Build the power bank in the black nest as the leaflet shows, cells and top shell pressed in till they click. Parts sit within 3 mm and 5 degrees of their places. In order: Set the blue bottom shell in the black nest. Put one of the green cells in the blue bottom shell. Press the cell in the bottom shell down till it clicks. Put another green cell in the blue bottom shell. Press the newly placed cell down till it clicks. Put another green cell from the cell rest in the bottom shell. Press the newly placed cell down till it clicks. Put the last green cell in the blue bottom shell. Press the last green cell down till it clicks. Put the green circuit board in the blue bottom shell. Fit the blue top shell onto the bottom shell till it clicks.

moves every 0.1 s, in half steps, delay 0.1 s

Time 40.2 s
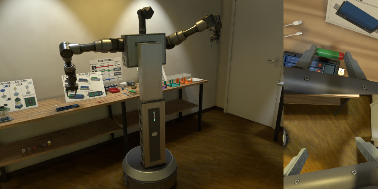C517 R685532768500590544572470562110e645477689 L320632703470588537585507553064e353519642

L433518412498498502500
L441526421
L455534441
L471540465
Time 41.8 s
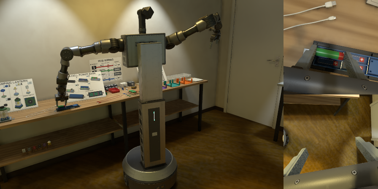C517 R684532768500590543572470562110e645477689 L306649682468588536584509553064e350528654

L502504502e503506495
L500506500503500495500
L500506498508500486500
L498504500508500486500
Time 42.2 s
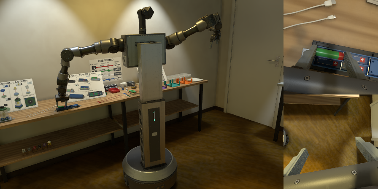C517 R685532768500590544572470562110e645477689 L306650682470588537584506553064e350530654

hold
hold
hold
hold
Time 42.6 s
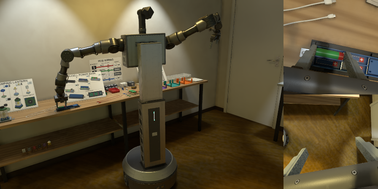C517 R685532768500590544572470562110e645477689 L306650682474588539585501553064e350531654

hold
L500500498
L500500498502500500500
hold
L500500500
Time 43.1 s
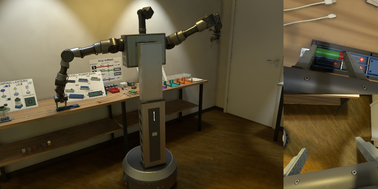C517 R684532768500590544572470562110e645477689 L306650682474588540585500553064e350531654

hold
R500500502 L500500498500500500516
hold
hold
R500500498 L500500502
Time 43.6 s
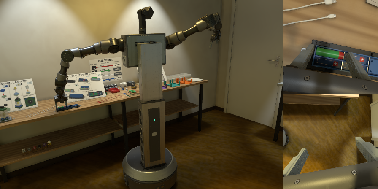C517 R685532768500590544572470562110e645477689 L306650682474588540585500553080e350532654

L500498502
L503486506
L506476509
L520480519
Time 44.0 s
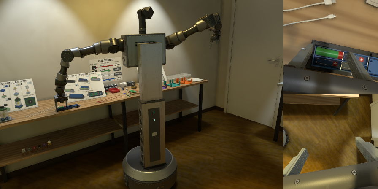C517 R684532768500590544572470562110e645477689 L306649683474588540585500553080e350529653

L535492524
L541504525
L537510524
L521518516
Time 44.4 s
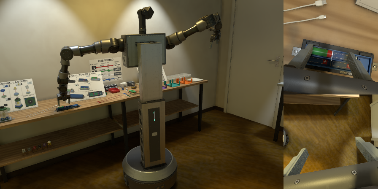C517 R685532768500590544572470562110e645477689 L313647687474588540585500553080e350527651

L509522504
L500522500
L502524500
hold
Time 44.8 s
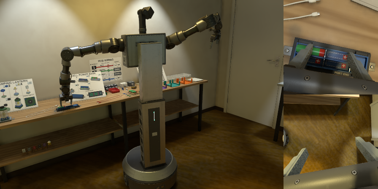C517 R685533768500590543572470562110e645477689 L315650689472587540584502554080e350529653

hold
hold
hold
L502502500
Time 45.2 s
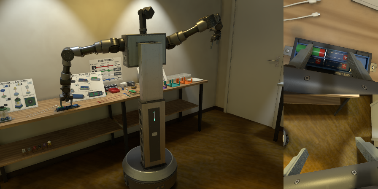C517 R685533768500590544572470562110e645477689 L315650689471587540584504554080e350529653

L504482501
R494494501 L508450513
L525426524
L547428546
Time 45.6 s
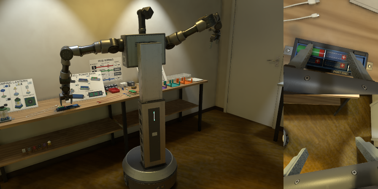C517 R684531768501590544572469562110e645477689 L316644690474588540584501554080e351521646

L565446568
L571468581
R494498501 L574484584500502498500
L574494582
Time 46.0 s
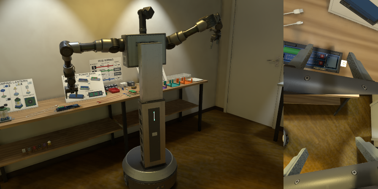C517 R685532768500590544572470562110e645477689 L330633704474588540585501553080e352518644

R498498500 L575498580
L577500576
L579500579
R502502500 L580500583500502500500
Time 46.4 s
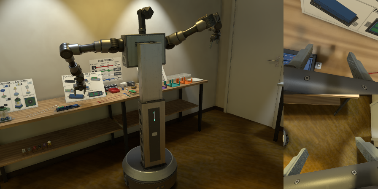C517 R684532768500590544572470562110e645476689 L346633721475588540585500553080e349524654

L577502580
L581504577
L584504572
L584502570
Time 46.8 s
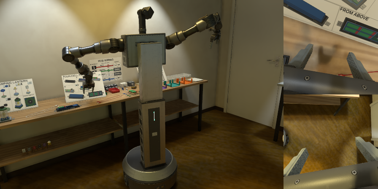C517 R684532768500590544572470562110e645477689 L362633737475588540585500552080e348533669

L588500572500502500500
L590500569e515538615
L591502567e523536626
L591502563e534536630
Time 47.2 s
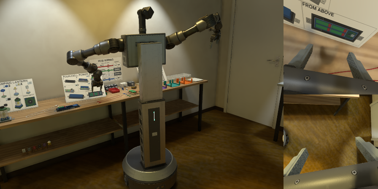C517 R685532768500590543572470562110e645476689 L381634752476588541586500551080e351542692

L592502561500500500500e549534637
L596500558e563528645
L595500554e577520647
L599500553500500500500e592506648
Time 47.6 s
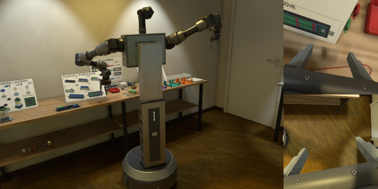C517 R684532768500590544572470562110e645477689 L400634765476588542586499551080e363548721

L599500551e606484650
L600500549e622466645
L600500547498500502500e631460631
L601498543e636454614
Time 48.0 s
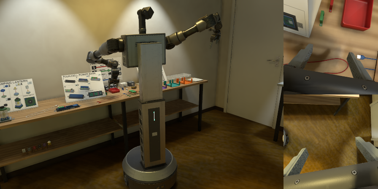C517 R685532768501590543572470562110e645476689 L421634775476588542586499551080e387543751

R500500500 L600498539e639454593
L602496538500500500500e628472566
L604498536e618484548
L606498538500502500500e619484538
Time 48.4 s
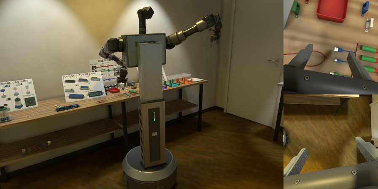C517 R685532768500590543572470562110e645477689 L442633784475587542586500550080e414536766

R500500498 L604500536e609490527
L602504535
R500500498 L597508531
L576514525
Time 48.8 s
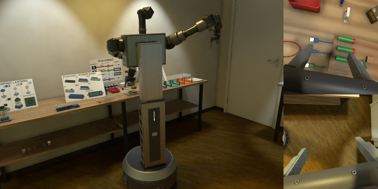C517 R685532768500590543572470562110e645477689 L464634792475587542587500550080e435537770

L552518517
L526514510e515520495
hold
hold
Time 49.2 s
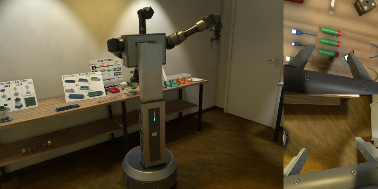C517 R685532768500590543572470562110e645476689 L474637795476588542587500550080e441540769

hold
hold
hold
hold
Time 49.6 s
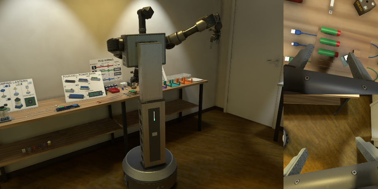C517 R685532768500590544572470562110e645477689 L473637795476587542587500550080e441540769

L498500500
hold
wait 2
L500528502
L500554502500502498500
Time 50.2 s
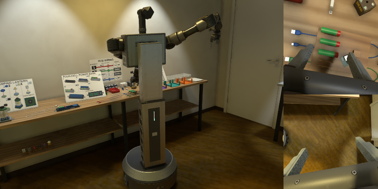C517 R685532768500590544572470562110e645476689 L473637796476587542587500550080e441542769

L500562502e495550485
L500552500e491552483
L500538498e491546483
L498526500e494532487
